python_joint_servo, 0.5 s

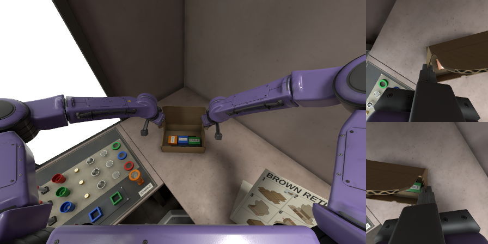R joints 129 17 30 106 -74 -37 69, 548 -128 175, 37 4 -93, 28 -96 8, 2. L joints 105 37 61 103 -83 -67 62, 557 127 177, 34 -6 -94, -43 -89 -10, 2. Torso joints 787. Base. Head 0 52. Camera 125 1 736, 62 0 -79, 0 -100 0
right.servo_j([2.250, 0.291, 0.532, 1.858, -1.295, -0.649, 1.213])
right.gripper.move(0.002)
left.servo_j([1.829, 0.648, 1.070, 1.803, -1.453, -1.170, 1.082])
left.gripper.move(0.002)
torso.move(0.787)
base.move(0.000, 0.000, 0.000)
head.move(0.001, 0.907)

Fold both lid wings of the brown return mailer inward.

right.servo_j([2.303, 0.079, 0.457, 1.952, -1.669, -0.576, 2.100])
right.gripper.move(0.000)
left.servo_j([1.843, 0.589, 1.023, 1.890, -1.633, -1.182, 1.726])
left.gripper.move(0.000)
